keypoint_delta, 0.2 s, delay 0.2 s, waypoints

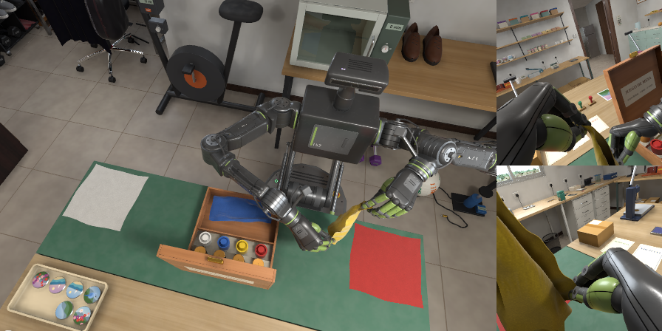R 268 917 312, 76 65 9, 21 -11 -97, 0, tips 18 47 125, 23 55 127, 7 49 126, -13 47 122, -27 49 109. L 331 722 335, -54 82 -16, 42 43 80, 0, tips 13 -47 123, 23 -50 126, 3 -45 124, -12 -47 122, -28 -48 110. Base. Camera 1864, 1 84 54, 100 -1 0

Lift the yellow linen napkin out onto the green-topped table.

R501467535466534489468532480t502534482i496477490m498488494r500501500l500500500 L520501517509504499509505499t506472484i496521491m502507496r500499500l500500500 B500500500
